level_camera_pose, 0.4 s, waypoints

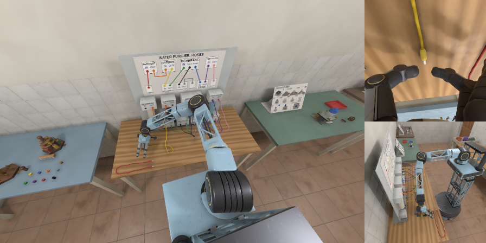R -364 1041 580, -26 97 -6, -3 -7 -100, 25, tips 0 -25 158, 30 125 157, 0 23 160, -30 124 157. Base. Head -16 50. Camera 1888, 0 77 64, 100 0 0
R409760395474597494497493400025t500500500i500500500m500500500r500500500 B500500500 E500500

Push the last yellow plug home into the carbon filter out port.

R414769395471596495496493400025t500499500
